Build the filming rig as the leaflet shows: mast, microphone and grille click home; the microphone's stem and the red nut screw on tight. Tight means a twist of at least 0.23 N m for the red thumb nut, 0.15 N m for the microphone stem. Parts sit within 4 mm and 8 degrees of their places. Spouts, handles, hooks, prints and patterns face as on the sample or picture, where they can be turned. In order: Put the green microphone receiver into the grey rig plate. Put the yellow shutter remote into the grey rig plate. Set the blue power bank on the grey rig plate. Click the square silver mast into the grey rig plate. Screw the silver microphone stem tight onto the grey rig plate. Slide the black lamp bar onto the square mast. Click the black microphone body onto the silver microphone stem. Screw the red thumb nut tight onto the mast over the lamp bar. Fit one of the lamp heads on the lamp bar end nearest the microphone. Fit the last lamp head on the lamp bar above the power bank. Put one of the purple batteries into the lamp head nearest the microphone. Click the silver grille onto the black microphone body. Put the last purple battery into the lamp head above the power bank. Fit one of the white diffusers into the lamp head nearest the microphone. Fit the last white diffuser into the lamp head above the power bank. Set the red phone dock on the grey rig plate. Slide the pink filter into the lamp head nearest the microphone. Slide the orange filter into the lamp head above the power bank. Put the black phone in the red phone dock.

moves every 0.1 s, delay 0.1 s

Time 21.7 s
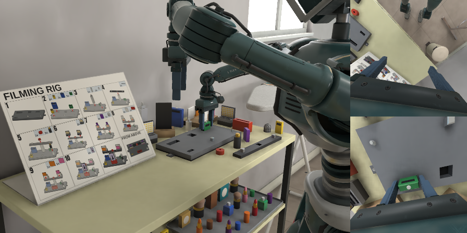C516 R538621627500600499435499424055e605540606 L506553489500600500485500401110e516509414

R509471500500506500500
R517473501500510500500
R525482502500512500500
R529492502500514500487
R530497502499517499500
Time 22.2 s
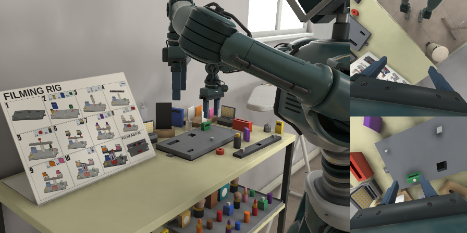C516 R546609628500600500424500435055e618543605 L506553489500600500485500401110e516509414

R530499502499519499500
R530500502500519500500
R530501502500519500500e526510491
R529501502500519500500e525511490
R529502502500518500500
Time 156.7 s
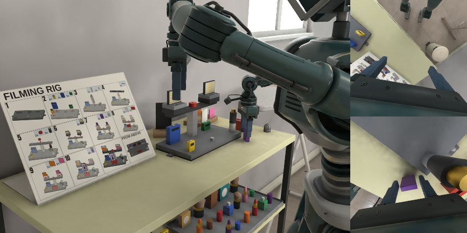C516 R578623608500600499484501599054e645538594 L506553489500600500485500401110e516508414

hold
hold
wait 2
R500499500500500500497
R500490500500501500497
R500479500500502500497e507503495
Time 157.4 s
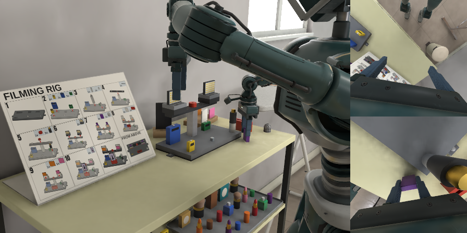C516 R578623608500600499485501599037e646538594 L506553489500600500485500401110e516508414

R499464500500505500497e510502493 Le500501500
R497453502500509500497e509501494
R494447503500513500497e504499497 Le500498500
R492446505500516500497e499500501 Le501499500
R489447506500516500497e493501506
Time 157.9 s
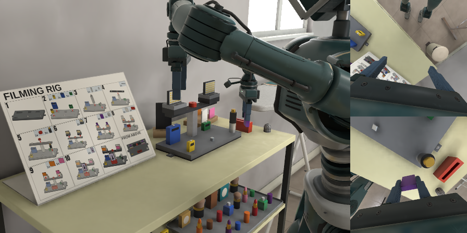C516 R577601609500600500500500600037e649538592 L506553489500600500485500401110e516508414

R485447508500517501497e487501510
R480449511500517502497e480499513 Le501499500
R477452514500517502497e474499514
R471457517501518503497e467499517
R465462521501518504500
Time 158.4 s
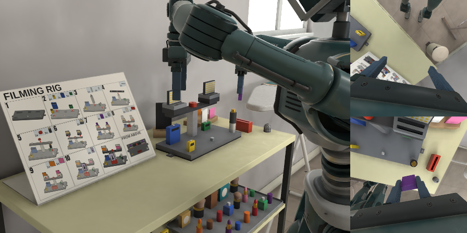C516 R568574615497600501530500595037e638538598 L506553489500600500485500401110e517508414

R460469524501518504500
R457476526501518503500
R455482528500516501500
R456488528499514499500
R462500525499510496500
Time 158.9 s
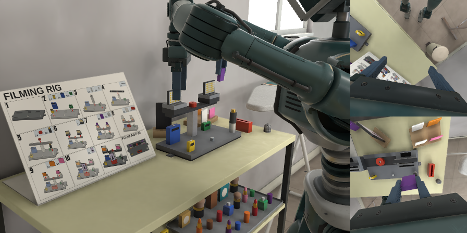C516 R549561626493600502556502583037e618537605 L506553489500600500485500401110e517508414

R470513520498506494500
R483525513499503495500
R494532506
R501531502501500499497
R502524500500500500497
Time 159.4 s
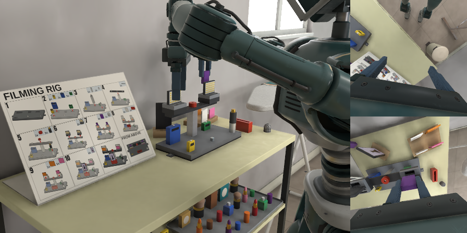C516 R535570635500600500565500576037e601538606 L506553489500600500485500401110e517508414

R500514500500500500497
R500505500500500500497
hold
hold
hold
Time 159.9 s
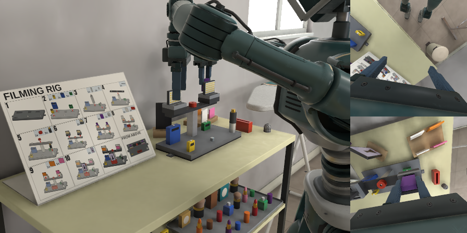C516 R536575634500600500565500576037e602539606 L506553489500600500485500401110e516508414

hold
R501502500
R501506500499500499497
R501509500499500499497
R500511499499500500497
R501511500500500500497
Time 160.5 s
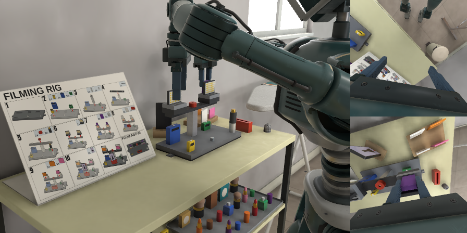C516 R536578634501600499565501576037e603539606 L506553489500600500485500401110e517508414

R501511500500500500497
R500507500
hold
hold
R499502500500500500510
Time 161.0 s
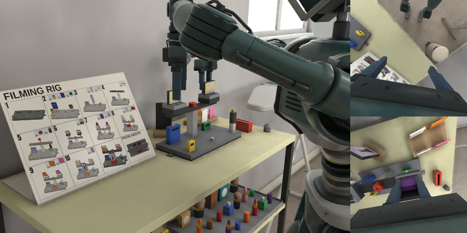C516 R536580634501600499565501576037e604539606 L506553488500600500485500401110e517508414

hold
hold
hold
R500498499
R500490499
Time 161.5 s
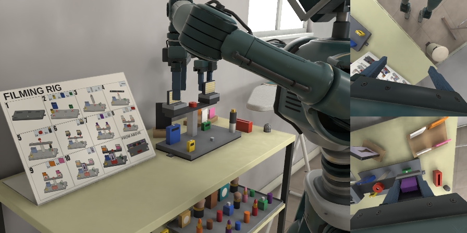C516 R536581634501600499565501576047e604539606 L506553489500600500485500401110e516508414

R500480500
R502468500
R507462500
R520470501
R533485503500501500503
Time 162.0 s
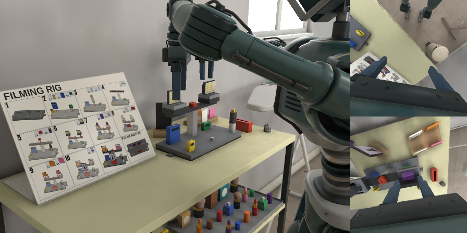C516 R539566634500600499565501576047e604538606 L506553488500600500485500401110e517508414

R543505504
R546519503
R546528503500501500500e549500491
R544532503e545500489
R542534502500501500500e541500487
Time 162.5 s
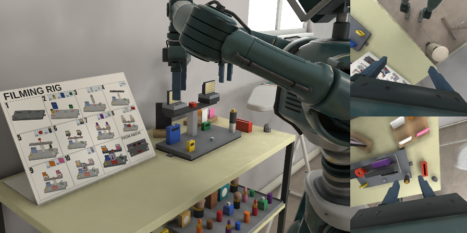C516 R562576636500600499566500575050e627537602 L506553488500600500485500401110e517508414

R542535502500501500500e537498486
R542537503500501500500
R541536503
R541536503500502500500
R541535502
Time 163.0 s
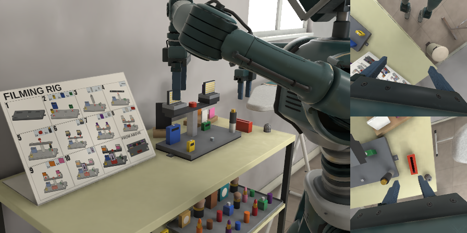C516 R584595638500600499568501574050e645536595 L506553489500600500485500401110e516508414

R541535503e521503486
R541536503500501500500e520506486
R539535503 Le499503500
R537534502
R527528502
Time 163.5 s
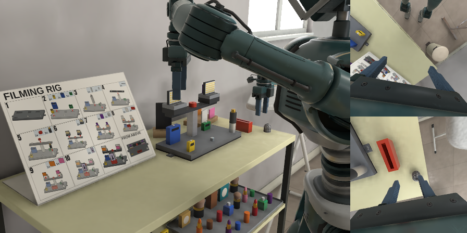C516 R604614639500600499569501573050e654538588 L506553488500600500485500401110e516509414

R517520501
R507511501
hold
R500500500
R500499499500501500500
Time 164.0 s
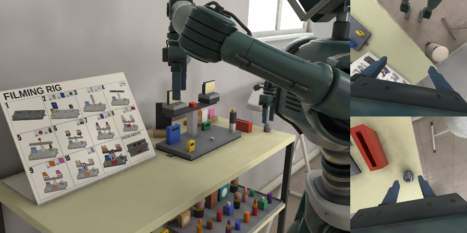C516 R608619640500600499569501573050e655539587 L506553489500600500485500401110e516508414

hold
R500500500
R500501500
R499506500
R499512500
R500518501501500500500
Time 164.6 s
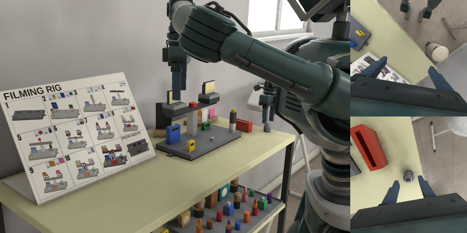C516 R608620639500600499569501572050e655539587 L506553489500600500485500401110e516508414

R500521500
R500519500
R500514500
R500508500
hold
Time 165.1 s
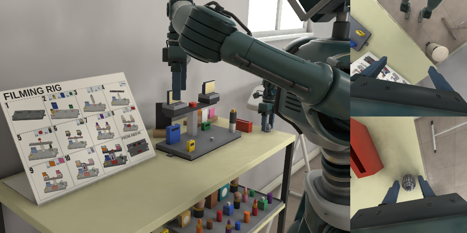C516 R608629640500600499569501572050e653541589 L506553489500600500485500401110e516508414

hold
R500500500500500500474
hold
hold
hold
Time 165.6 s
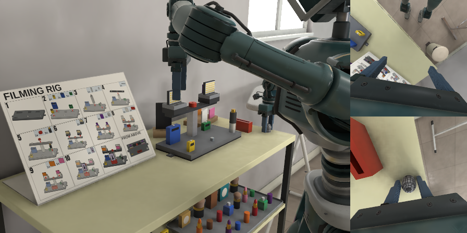C516 R608630640499600499569501572034e652541589 L506553489500600500485500401110e516508414

hold
hold
R500498500
R499490499
R496479498e506496495
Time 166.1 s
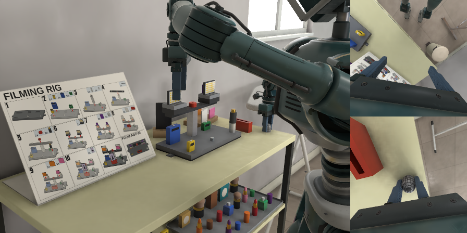C516 R608630640499600499569501572032e652541589 L506553489500600500485500401110e516508414

R485468494500499500500e505494497
R474462489e501491499 Le500500501
R466462485499498500500e497492502
R461463484
R459466483500498500500
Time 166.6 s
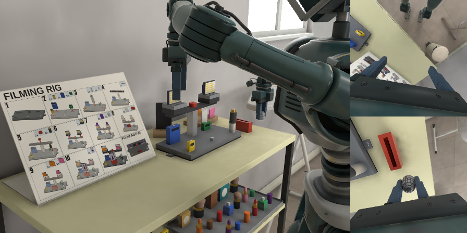C516 R595610634499600499568501573032e653537589 L506553489500600500485500401110e516508414

R458467482500498500500
R458468481e482501513
R457470481499498500500
R457477482
R461486483
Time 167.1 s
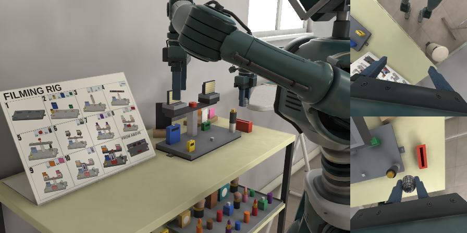C516 R573594624500600500565500576032e643536596 L506553489500600500485500401110e516508414

R473500488500499500500
R486511494
R496511498
R499504500
hold
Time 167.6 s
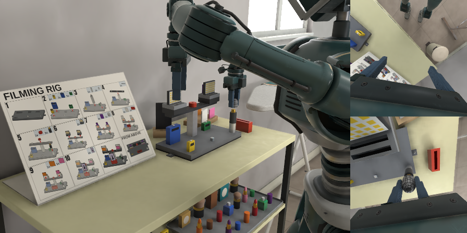C516 R566596620500600500565500576032e637536599 L506553489500600500485500401110e516508414

hold
R500503501
R500506501
R500508501
R500509500
R500509500
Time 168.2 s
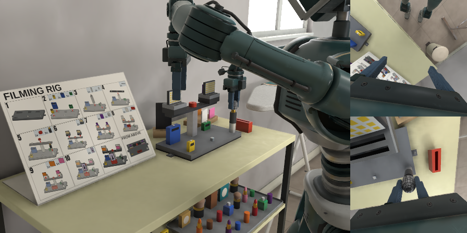C516 R566599621500600500565500576032e637536599 L506553489500600500485500401110e516508414

R500509500
R500509500
R500510500e498504501
R500512500
R500515500
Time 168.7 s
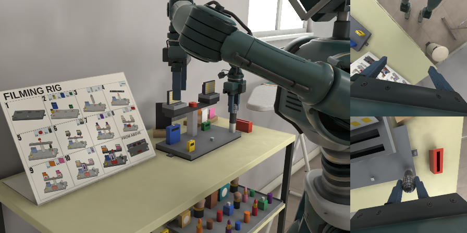C516 R566602621500600500565500576032e637536599 L507553488500600500485500401110e516508414

hold
hold
R500511500
R500507500
R500503500
R500499500
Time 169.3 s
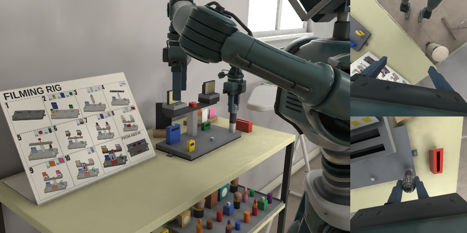C516 R566602621500600500565500576032e637537599 L506553488500600500485500401110e516508414

R500498500
hold
hold
R500498500499500500511
hold
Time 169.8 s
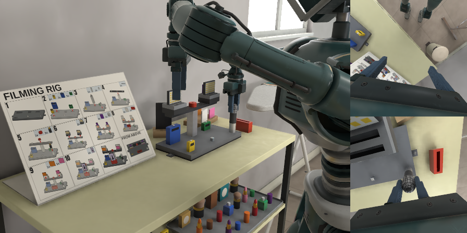C516 R566602621500600500565500576032e637536599 L506553489500600500485500401110e516508414

hold
hold
R500496500
R500488500
R500477499
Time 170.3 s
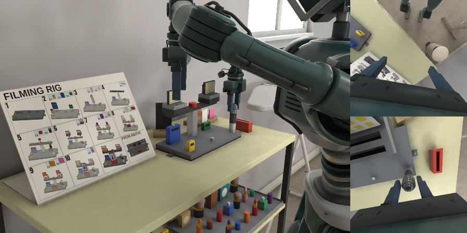C516 R566599621500600499565501576043e637536599 L506553489500600500485500401110e516508414

R500469498
R503464491e507503497
R508463480501500500500
R513467470501500500511
R515474464
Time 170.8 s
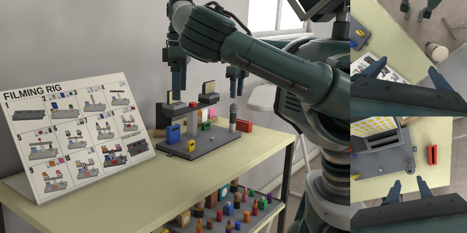C516 R569581613500600501565500576049e642537596 L506553489500600500485500401110e516508414

R514484467
R510493475
R506499485
R502501493
hold
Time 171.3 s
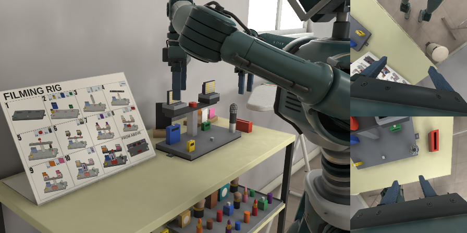C516 R574577602500600501565499576054e647536593 L506553489500600500485500401110e516508414

hold
hold
R500500500 B500500503
B502501512
B504503526
B506505540
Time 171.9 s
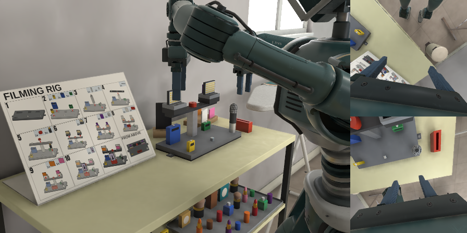C516 R569577601500600500562500578054e642536594 L505553485500600500488500401110e517508411

B508507551
B510508561
B512509569
B512510575
B512510578
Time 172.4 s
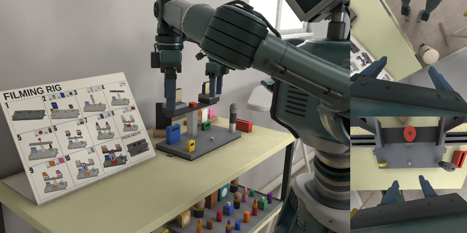C516 R534577585500600500543500590054e608536595 L499553457500600500511500401110e527508388

B512510578
B512510576
B512510571
B510508564
B509507554
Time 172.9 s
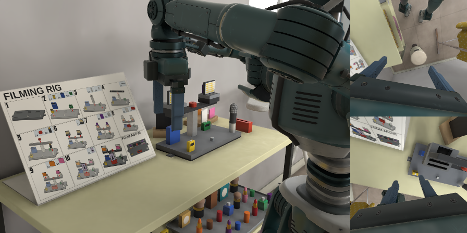C516 R500577556500600501517499598054e568536585 L499553424500600500537500407110e546508365

B507505542
B505504530
B502502516
hold
hold
